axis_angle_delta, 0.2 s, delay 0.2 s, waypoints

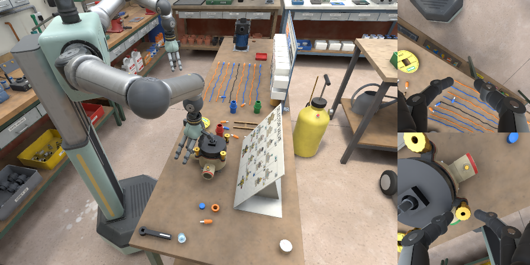R 421 -310 162, -1 0 -100, -82 -58 0, 33, tips 0 -26 145, 23 103 129, 0 25 147, -23 102 130. L 455 302 285, 0 1 -100, -1 100 1, 32, tips 0 26 145, 23 -103 129, 0 -24 147, -23 -100 131. Base. Camera 270 -1000 857, 18 74 -65, 96 -27 -5

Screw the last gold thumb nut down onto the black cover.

right position: 0.1 -0.1 -0.2; rotation: 0.00 -0.01 1.00 55.0; gripper: 2.7; thumb: 0.0 0.4 0.0; index: 0.0 0.0 0.0; middle: 0.0 -0.5 0.0; ring: 0.0 0.0 0.0
left position: 0.0 0.0 0.0; rotation: 0.65 0.04 -0.76 0.2; gripper: 3.2; thumb: 0.0 0.0 0.0; index: 0.0 0.0 0.0; middle: 0.0 0.0 0.0; ring: 0.0 -0.3 -0.3
base: 0.0 0.0 0.0
